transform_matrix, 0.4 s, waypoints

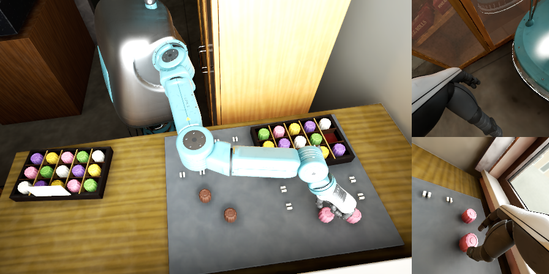R 330 -780 885, 0 0 -100, 53 -85 0, 27, tips 15 18 124, 15 76 125, 7 43 74. L 40 350 362, -34 0 -94, -94 0 34, 96, tips 15 12 123, 21 -106 124, 4 -106 125. Base. Camera -64 -896 1642, 20 55 -81, 91 -42 -6
right matrix: 0.850 0.526 0.004 0.330 0.526 -0.851 0.002 -0.780 0.004 0.000 -1.000 0.885; gripper: 0.027; thumb: 0.015 0.018 0.124; index: 0.015 0.076 0.125; middle: 0.007 0.043 0.074
left matrix: 0.003 -0.940 -0.341 0.040 -1.000 -0.003 0.001 0.350 -0.002 0.341 -0.940 0.362; gripper: 0.096; thumb: 0.015 0.012 0.123; index: 0.021 -0.106 0.124; middle: 0.004 -0.106 0.125
base: 0.000 0.000 0.000

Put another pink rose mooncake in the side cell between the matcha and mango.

right matrix: 0.851 0.526 0.003 0.330 0.526 -0.851 0.003 -0.780 0.004 -0.001 -1.000 0.865; gripper: 0.029; thumb: 0.015 0.016 0.124; index: 0.015 0.077 0.125
left matrix: 0.003 -0.940 -0.342 0.040 -1.000 -0.003 0.001 0.350 -0.002 0.342 -0.940 0.362
